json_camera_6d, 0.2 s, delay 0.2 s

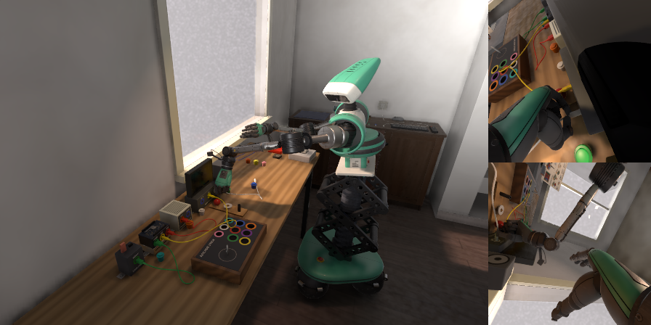R -6 -146 1461, -97 20 -12, 14 7 -99, 96, tips 15 -12 123, 21 106 124, 4 106 125, -13 107 122, -28 104 102. L -122 155 1376, -4 76 65, 29 -61 74, 0, tips 12 -41 105, 19 -54 109, 7 -45 63, -10 -43 56, -22 -42 51. Base. Camera 746, 0 -91 -41
{"right": {"position": [-0.006, -0.146, 1.461], "rotation": [0.194, 0.976, 0.099, 0.140, 0.072, -0.988], "gripper": 0.096, "thumb": [0.015, -0.012, 0.123], "index": [0.021, 0.106, 0.124], "middle": [0.004, 0.106, 0.125], "ring": [-0.013, 0.107, 0.122], "little": [-0.028, 0.104, 0.102]}, "left": {"position": [-0.122, 0.155, 1.376], "rotation": [-0.957, -0.216, 0.193, 0.287, -0.614, 0.735], "gripper": 0.000, "thumb": [0.012, -0.041, 0.105], "index": [0.019, -0.054, 0.109], "middle": [0.007, -0.045, 0.063], "ring": [-0.010, -0.043, 0.056], "little": [-0.022, -0.042, 0.051]}, "base": [0.000, 0.000, 0.000]}

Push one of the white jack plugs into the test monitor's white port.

{"right": {"position": [-0.009, -0.145, 1.463], "rotation": [0.196, 0.976, 0.097, 0.139, 0.070, -0.988], "gripper": 0.096, "thumb": [0.015, -0.012, 0.123], "index": [0.021, 0.106, 0.124], "middle": [0.004, 0.106, 0.125], "ring": [-0.013, 0.107, 0.122], "little": [-0.028, 0.104, 0.102]}, "left": {"position": [-0.121, 0.157, 1.377], "rotation": [-0.952, -0.230, 0.203, 0.303, -0.615, 0.728], "gripper": 0.000, "thumb": [0.017, -0.033, 0.107], "index": [0.018, -0.060, 0.108], "middle": [0.006, -0.045, 0.070], "ring": [-0.010, -0.041, 0.062], "little": [-0.021, -0.040, 0.056]}, "base": [0.000, 0.000, -0.001]}
